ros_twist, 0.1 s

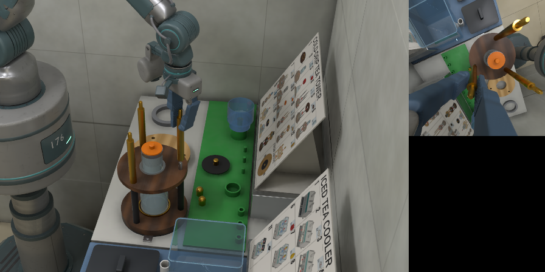R 561 -26 321, -1 0 -100, -93 38 1, 17. Base. Camera 1070 -1076 1213, -30 72 -63, 92 40 2

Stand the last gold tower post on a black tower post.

twist: {linear: {x: 0.001, y: 0.005, z: -0.026}, angular: {x: -0.03, y: -0.06, z: -0.09}}
gripper: {position: 0.010}
cmd_vel: {linear: {x: 0.000, y: 0.000}, angular: {z: 0.00}}
